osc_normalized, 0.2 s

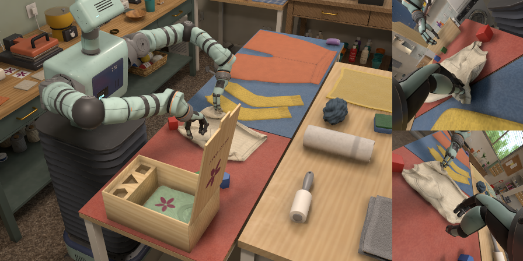R 490 -17 119, 4 -1 -100, 39 92 1, 32, tips 13 17 104, 18 62 105, 3 62 105. L 431 283 44, 3 -10 -99, -25 96 -10, 0, tips 12 -35 106, 18 -43 106, 3 -41 106. Base. Camera 1076 -1083 1004, -39 71 -58, 89 46 -3

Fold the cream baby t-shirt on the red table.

[0.108, 0.069, -0.028, -0.018, -0.024, 0.069, 0.20, 0.000, 0.000, 0.000, 0.000, 0.000, 0.000, 0.000, 0.000, 0.000, 0.000, 0.000, 0.000, 0.000, 0.000, 0.000, 0.99, 0.000, 0.000, 0.000, 0.000, 0.000, 0.000, 0.000, 0.000, 0.000, 0.000, 0.000, 0.000]
